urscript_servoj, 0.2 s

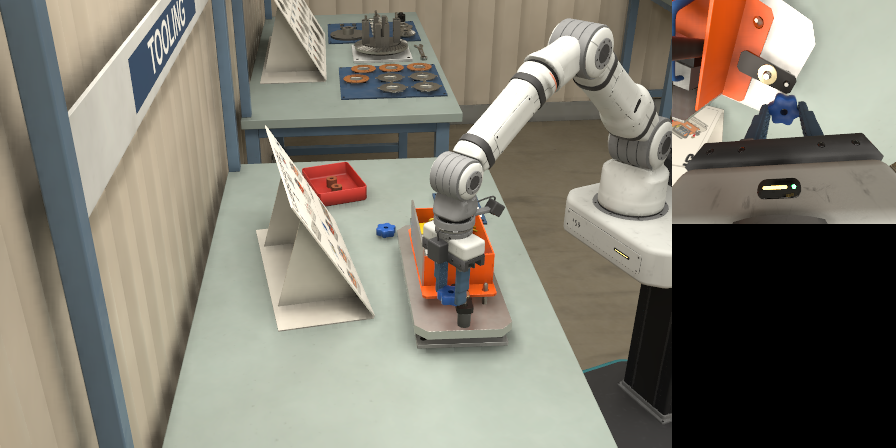R joints -21 43 75 0 62 10, 665 234 129, 1 1 -100, -19 98 1, 41. Torso joints 506. Camera 1286 1265 905, -32 -82 -47, -92 38 -3
servoj([-0.3660, 0.7534, 1.3025, 0.0070, 1.0743, 0.1669])
rq_move(161)
set_torso([0.506])

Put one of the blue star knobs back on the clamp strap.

servoj([-0.3516, 0.6504, 1.4595, 0.0037, 1.0299, -0.0688])
rq_move(183)
